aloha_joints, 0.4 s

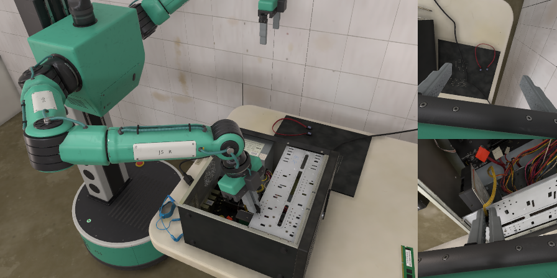R joints 105 39 -109 75 93 -69 51, 773 -295 195, 32 0 -95, 24 97 8, 6. L joints 127 39 -108 86 117 -98 44, 611 246 386, 0 0 -100, 0 100 0, 110. Torso joints 526. Camera 975 -825 915, -38 65 -66, 89 46 -7
[2.213, 0.683, -1.884, 1.499, 2.048, -1.715, 0.774, 1.00, 1.837, 0.673, -1.894, 1.308, 1.623, -1.209, 0.888, 0.06, 0.526]

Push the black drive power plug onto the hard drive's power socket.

[2.212, 0.682, -1.885, 1.498, 2.048, -1.714, 0.774, 1.00, 1.893, 0.834, -1.936, 1.561, 1.562, -1.188, 0.758, 0.00, 0.526]
